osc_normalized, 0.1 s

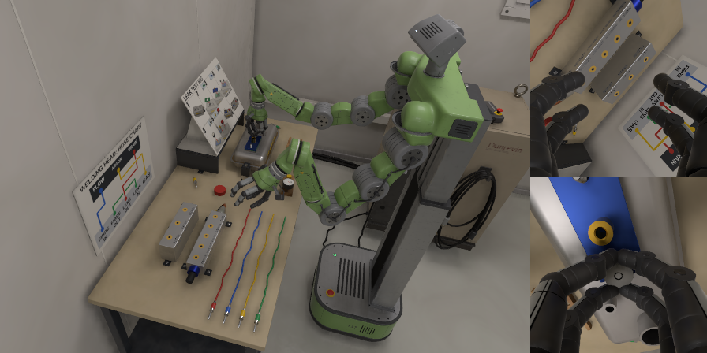R 659 -170 126, 0 0 -100, 95 -31 0, 0, tips 19 -6 146, 18 5 145, -18 7 145, -18 -7 145. L 561 395 251, 60 24 -76, 51 62 60, 64, tips 18 40 147, 18 -40 147, -18 -39 146, -18 39 146. Base. Camera 345 1250 1136, 13 -74 -66, -97 -23 7

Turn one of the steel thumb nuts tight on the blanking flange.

[0.001, 0.000, 0.004, 0.002, -0.004, 0.048, 0.97, 0.000, -0.035, 0.009, 0.000, 0.050, 0.013, 0.000, 0.041, 0.013, 0.000, -0.042, 0.013, 0.002, -0.001, -0.002, 0.000, 0.000, 0.000, -0.02, 0.000, 0.000, 0.000, 0.000, 0.000, 0.000, 0.000, 0.000, 0.000, 0.000, 0.000, 0.000, 0.000, 0.000, 0.000]
